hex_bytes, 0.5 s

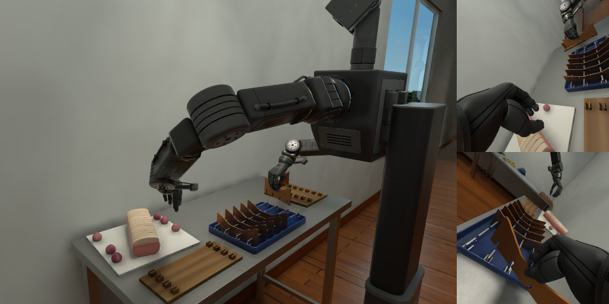R 226 461 1283, -5 100 -7, -77 -9 -63, 0, tips 12 33 104, 18 47 105, 3 44 106, -10 41 102, -23 42 92. L -154 377 884, -1 97 26, 3 26 -97, 16, tips 13 -25 105, 18 -54 105, 4 -54 105, -11 -54 102, -24 -55 92. Base. Camera 572, 0 23 97, 100 -2 0

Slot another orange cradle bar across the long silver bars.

9A9AD98BA82088F3F9FFF8008008008008008008008008008008008008008008007FD804801800800800CDD800800800800800800800800800800800800800800800800800800
